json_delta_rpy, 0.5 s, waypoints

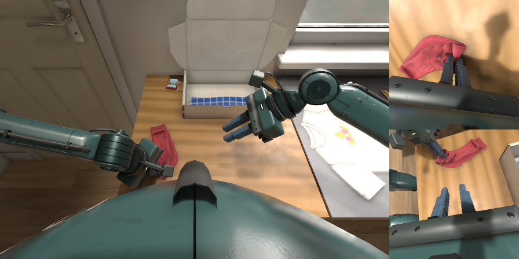R 385 -85 144, 0 70 -71, 100 -1 -1, 22. L 342 113 22, 27 -18 -95, -79 52 -32, 6. Base. Head 0 53. Camera 103 0 530, 60 0 -80, 0 -100 0

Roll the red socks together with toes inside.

{"right": {"position": {"x": 0.1, "y": -0.1, "z": -0.1}}, "left": {"position": {"x": 5.8, "y": -10.3, "z": 18.7}, "rotation": {"roll": 5.2, "pitch": 8.7, "yaw": 8.4}, "grip": 0.00}, "base": {"forward": -0.3, "left": 0.6, "turn_left": 0.0}}
